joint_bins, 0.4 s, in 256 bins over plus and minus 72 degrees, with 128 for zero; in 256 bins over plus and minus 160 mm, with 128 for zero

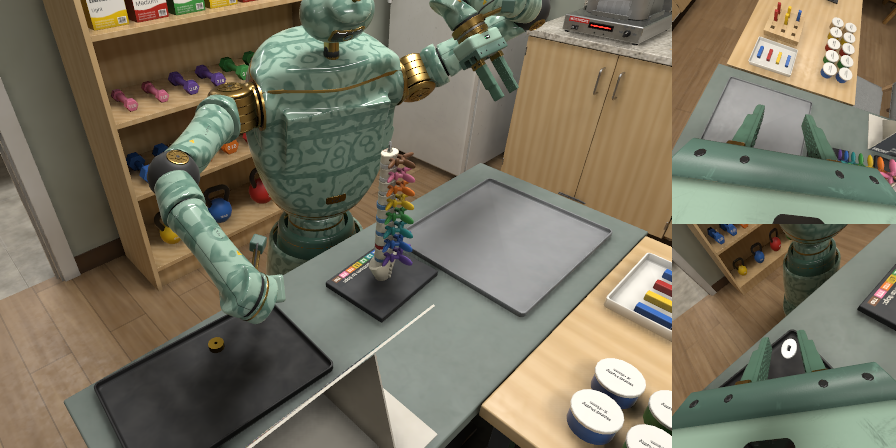R joints 109 39 -113 59 -115 154 149, 502 -322 834, -74 20 -65, 26 97 0, 36. L joints 159 49 -95 126 -134 132 46, 467 241 1134, 63 28 -73, 40 -91 0, 53. Torso joints 173. Base. Camera 1227 -463 1503, -75 32 -58, 40 91 -1

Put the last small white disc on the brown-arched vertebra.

117 128 135 127 129 118 135 84 128 128 128 128 128 128 128 122 128 128 128 128
